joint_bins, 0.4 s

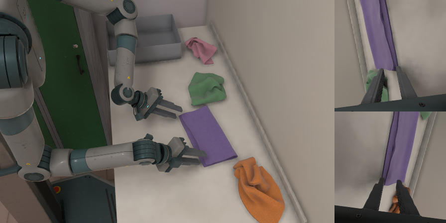R joints -10 -8 11 109 15 -46 64, 565 -235 42, 80 8 -59, 59 6 81, 32. L joints 59 12 -125 100 -5 -85 32, 557 10 41, 81 -6 -59, -59 4 -81, 32. Torso joints 937. Base. Camera 258 -855 1029, 20 65 -73, 95 -30 -1

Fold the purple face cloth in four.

139 123 129 161 107 67 140 82 140 133 140 154 159 122 119 81 128 128 128 128
